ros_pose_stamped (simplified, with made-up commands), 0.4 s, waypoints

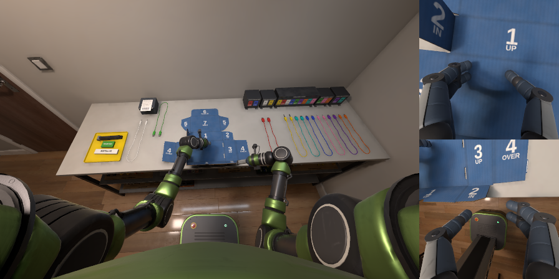R 436 -200 897, 26 27 -93, 12 -96 -25, 60, tips 0 -39 146, 12 37 146, -12 38 147. L 609 61 822, 48 10 -87, 8 -99 -7, 59, tips 0 37 145, 12 -38 147, -12 -39 146. Base. Head 0 58. Camera 94 -1 1696, 53 0 -85, 0 -100 0
right_pose: {position: {x: 0.4360, y: -0.2003, z: 0.8968}, orientation: {x: -0.981, y: -0.041, z: -0.137, w: 0.131}}
right_gripper: {position: 0.0603}
right_thumb: {thumb_x: 0.0000, thumb_y: -0.0394, thumb_z: 0.1458}
right_index: {index_x: 0.0115, index_y: 0.0375, index_z: 0.1465}
right_middle: {middle_x: -0.0115, middle_y: 0.0385, middle_z: 0.1469}
left_pose: {position: {x: 0.6089, y: 0.0613, z: 0.8224}, orientation: {x: -0.968, y: -0.030, z: -0.247, w: 0.042}}
left_gripper: {position: 0.0589}
left_thumb: {thumb_x: 0.0000, thumb_y: 0.0373, thumb_z: 0.1453}
left_index: {index_x: 0.0115, index_y: -0.0379, index_z: 0.1468}
left_middle: {middle_x: -0.0115, middle_y: -0.0395, middle_z: 0.1465}
base: {forward: 0.0000, left: 0.0000, turn_left: 0.000}
head: {pan: 0.000, tilt: 1.012}

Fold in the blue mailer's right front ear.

right_pose: {position: {x: 0.4403, y: -0.2001, z: 0.8932}, orientation: {x: -0.981, y: -0.041, z: -0.136, w: 0.132}}
right_thumb: {thumb_x: 0.0000, thumb_y: -0.0396, thumb_z: 0.1460}
right_index: {index_x: 0.0115, index_y: 0.0387, index_z: 0.1465}
right_middle: {middle_x: -0.0115, middle_y: 0.0382, middle_z: 0.1469}
left_pose: {position: {x: 0.6058, y: 0.0628, z: 0.8028}, orientation: {x: -0.970, y: -0.029, z: -0.239, w: 0.041}}
left_gripper: {position: 0.0648}
left_thumb: {thumb_x: 0.0000, thumb_y: 0.0468, thumb_z: 0.1463}
left_index: {index_x: 0.0115, index_y: -0.0373, index_z: 0.1468}
left_middle: {middle_x: -0.0115, middle_y: -0.0325, middle_z: 0.1485}
base: {forward: 0.0000, left: -0.0001, turn_left: 0.000}
head: {pan: 0.003, tilt: 1.011}
